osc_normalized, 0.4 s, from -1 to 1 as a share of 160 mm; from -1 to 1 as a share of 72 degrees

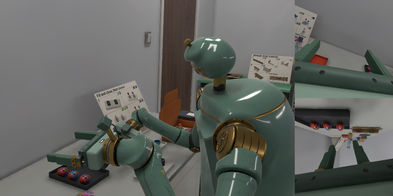R 498 -251 105, 51 73 -45, -86 44 -26, 42. L 553 247 322, 94 -34 -7, -33 -93 13, 110. Base. Camera 336 1022 650, 2 -97 -24, -100 -3 2

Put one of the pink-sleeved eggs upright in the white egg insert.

[0.410, 0.387, -0.169, 0.042, 0.182, -0.033, 0.23, 0.000, 0.000, 0.000, 0.000, 0.000, 0.000, -1.00, 0.000, 0.000, 0.000]
